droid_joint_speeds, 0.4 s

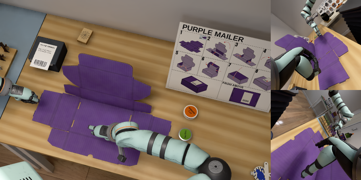R joints 78 58 -79 123 82 -47 7, 410 -45 97, 21 1 -98, 3 100 1, 81, tips 13 -11 103, 18 86 105, 3 90 105. L joints 34 69 -25 104 131 -75 -33, 457 245 113, 3 -18 -98, -20 96 -19, 0, tips 14 -33 88, 17 -42 90, 5 -37 52. Torso joints 231. Base. Camera 92 -256 1346, 38 11 -92, 25 -97 -1

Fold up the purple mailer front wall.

[-0.02, -0.45, -0.06, -1.00, 0.95, 0.05, -0.96, 0.00, 0.000, 0.000, 0.000, 0.000, 0.000, 0.000, 0.000, 0.000, 0.000, -0.22, -0.01, -0.19, 0.78, -1.33, 0.84, 1.11, 0.63, -0.008, 0.055, 0.004, -0.010, -0.070, 0.002, 0.000, 0.003, 0.018, 0.000, 0.000, 0.000, 0.000]
